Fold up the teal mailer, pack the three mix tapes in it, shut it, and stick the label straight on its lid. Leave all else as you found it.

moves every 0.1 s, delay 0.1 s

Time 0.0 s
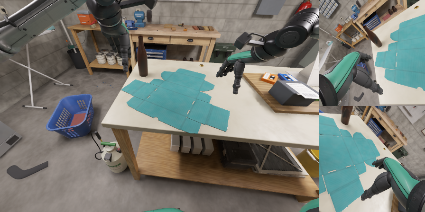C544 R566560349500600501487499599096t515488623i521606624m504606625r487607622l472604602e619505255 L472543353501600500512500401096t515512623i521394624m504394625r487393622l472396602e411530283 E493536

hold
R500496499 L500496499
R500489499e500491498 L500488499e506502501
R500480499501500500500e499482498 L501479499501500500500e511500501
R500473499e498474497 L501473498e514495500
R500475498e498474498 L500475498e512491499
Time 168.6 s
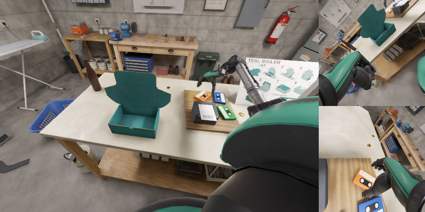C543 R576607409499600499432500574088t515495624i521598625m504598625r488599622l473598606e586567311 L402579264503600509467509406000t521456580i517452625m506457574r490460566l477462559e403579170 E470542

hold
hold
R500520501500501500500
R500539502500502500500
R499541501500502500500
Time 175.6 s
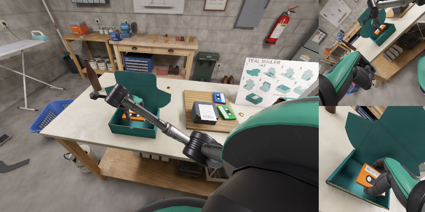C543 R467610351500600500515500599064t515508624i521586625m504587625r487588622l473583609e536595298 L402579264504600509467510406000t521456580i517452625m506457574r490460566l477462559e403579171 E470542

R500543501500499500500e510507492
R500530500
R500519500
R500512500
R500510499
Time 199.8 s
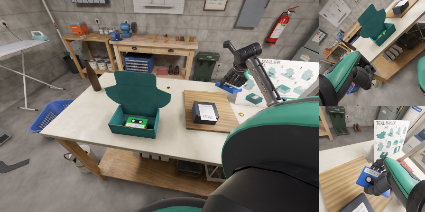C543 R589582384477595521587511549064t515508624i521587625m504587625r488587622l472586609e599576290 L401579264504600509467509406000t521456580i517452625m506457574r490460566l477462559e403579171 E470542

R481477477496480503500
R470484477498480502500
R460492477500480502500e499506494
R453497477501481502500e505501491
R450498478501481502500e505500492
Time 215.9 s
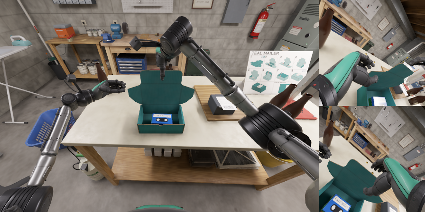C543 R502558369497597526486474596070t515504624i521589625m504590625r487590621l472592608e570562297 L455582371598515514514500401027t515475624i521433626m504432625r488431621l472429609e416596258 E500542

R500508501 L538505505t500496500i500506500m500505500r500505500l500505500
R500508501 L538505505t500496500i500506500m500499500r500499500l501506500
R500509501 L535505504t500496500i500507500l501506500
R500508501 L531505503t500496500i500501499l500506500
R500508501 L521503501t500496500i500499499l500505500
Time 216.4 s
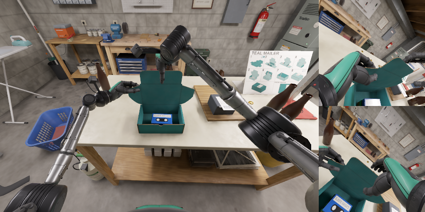C543 R501562369497597526486474596070t515504624i521589625m504590625r487590621l472592608e571564296 L473585374598515514514500401016t515469624i521441626m504434625r487434622l473437609e423598260 E500542

R500508501 L510501498t500495500l500506500
R500509501 L503500496t499495500l500506500
R500508499e504501498 L501500496t499495500l500500499
R500506493 L500500497500500499500t500497500i500499500
R500503485 Lt501488496i500506499m500504499r500501500l501496500
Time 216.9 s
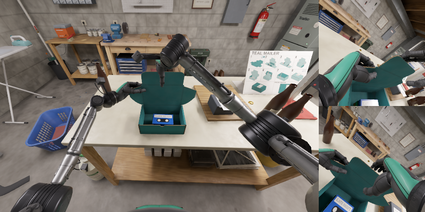C543 R501567370497597525486474596070t515504624i521589625m504590625r487590621l472592608e572566295 L479586373598515514514500401011t515463625i521440625m504433625r487433622l472444610e426599260 E500542

R500502476 L500500498t503477489i499512495m500507497r500503499
R500502471500501500500 L500499499t504470483i499517493m500509497r500504499l501500500
R500505470 Lt504474485r500504499l500502499
R500509470i500497500 Lm500504499l500504499
R500514472m500498500 Lt504474486r500502500
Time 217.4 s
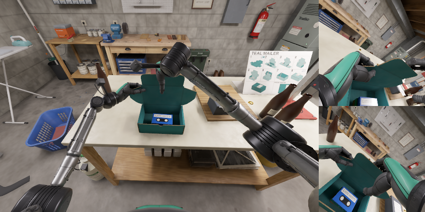C543 R501569357497596526487473596073t515504624i521594625m504591625r487590621l472592608e576571291 L479586372598515513514500401000t515456622i521445624m504441623r487437621l473437610e426599260 E500542

R500519475i500492501 Lt505473486i499512495r500502500
R500525479i500490501m499496501 Li499510495m500502499l500507498
R501530484i499489501m499495501 Lt506472485r500503499
R501533491i499490501m499494500e510511488
R500533497i500493501m500492500
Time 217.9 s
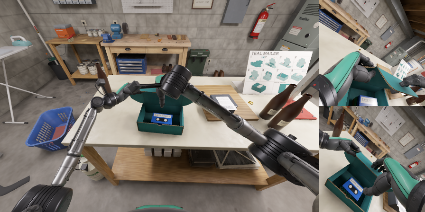C543 R501578347497596527487473595073t515504624i521590625m504594626r487590621l472592608e579576286 L480586372598514513513500401000t514457622i521446623m504441623r487437621l472436610e426599260 E500542

R500530503i501500500m500491500 Li499512495
R500524506i500504500 Lt506475486i499515494m501504498
R500514506 Lt505475487
R500507503i500503500m500502500 Li500516493
Rm500504500r501500501
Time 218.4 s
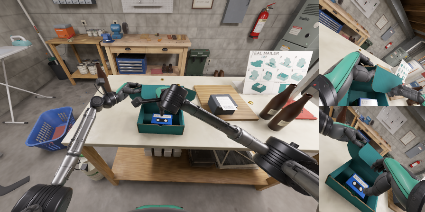C543 R501590348497596526487474596067t515504624i521588626m504585625r487590621l472592608e581580282 L479586373598514514514500401000t515455622i519443624m504441623r487439620l472439609e426599260 E500542

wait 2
Rm501502500r500501500
hold
R500500500
R500494498m500502500
R500486494m500502500
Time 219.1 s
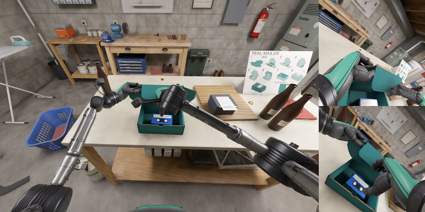C543 R501590348497596526487474596069t515504624i521589626m504589625r488590621l472592608e581580282 L479586373598514514514500401000t515455622i519443624m505441623r487439620l472439609e426599260 E500542

R500474488
R500467484m500503501
R500474488
R500487494
Rm500499500 Lt506476488i501518493m500505499r500501500l502503500
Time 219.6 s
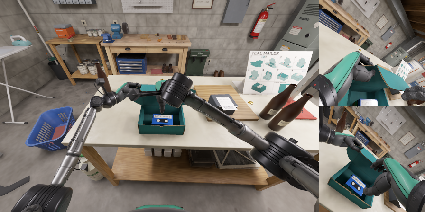C543 R501579342497597526487474596071t515504624i521589626m504591626r488590622l472592608e580578285 L479586373598514514514500401000t515455622i519443624m505441623r487440620l472441609e426599260 E500542

R500499500
R500499500
Lt503474487i496517493r501502500l500503499
hold
hold
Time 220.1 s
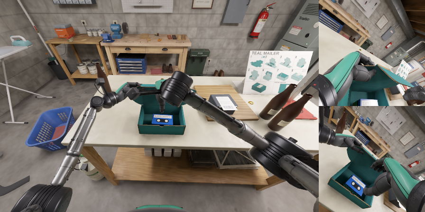C543 R501578342497597526487474596070t515504624i521589626m504590626r488590622l472592608e579577285 L479586372598515514514500401000t517455623i522443625m505442623r488441620l474442609e426599260 E500542

Li499519491m500505497r500502500
R501499499 L501499500
hold
Lt501473485i492515493m500504498r500502499l499501500
R500500500
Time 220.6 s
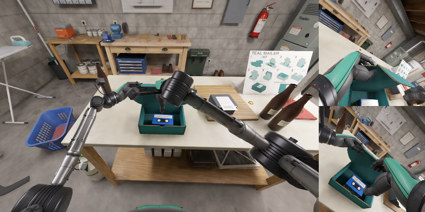C543 R501578341497597526487474596070t515504624i521589626m504590626r488590622l472592608e579577285 L479586372598515514514500401000t519456623i529445625m505443623r488442621l474442609e426599260 E500542

Li493517492l500502500
R500501500500499500500t500502500m500498500r500498500l500496501 Lt503478489i498516493m500504499
R506505498499493500500t500507500i500494500m500493500r500493500l500491501e515498494 L500500499t502491496i500507497m500502499r500501500l501501500
R514511495498486499500t500512500i500490500m500488500r500488500l500486501 Lt501500500i501500500m500500499r500499500l500499500
R519515493498482499500t500512500i500490500m500488500r500488500 Lt501501500i501499500m500499500l500498500
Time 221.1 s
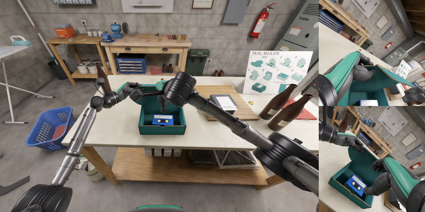C543 R503579341496597525481475595062t515508624i521586626m504586626r488586622l473585609e582577284 L479586372598514514514500401000t515456623i521443625m504442623r488442621l473442609e426599260 E500542

R519516492498481499500t500509500i500491500m500494500r500495500l500496500 Lt501501500i501498500m500498500r500498500l500498500
R519516492498481499500t500503500m500495500r500496500l500499500 Lt501501500i501498500m500497500r500497500l500497500
R518516493498480499500t500498500i500499500m500499500 Lt501504500i501496500m500495500r500495500l500495500
R518516493497480499500t500503499i500497499m500497499 Lt500516500i500490500m500489501r500490501l501492500
R518516493497481499500t499500500i500499500m500499500 Lt499521501i499486500m500484502r500489501l501489500
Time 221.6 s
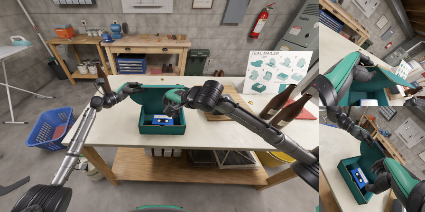C543 R512588337491598519449479584043t515517624i521576626m504575626r488576622l473578610e599575273 L479586372598514514514500401008t516460623i522439625m504437623r488437621l472437609e426599260 E500542

R519515493497481499500t500502500i500498500m500499500 Lr500489501l500489500
R518516494498481499500i500501500 Lm500494501r500495500l500492500
R514518498498482499500t500501500 Lm500500501r500498500
R507520504498483499500 Lm500503500l500498500
R495525515498485499500 Lt500501500
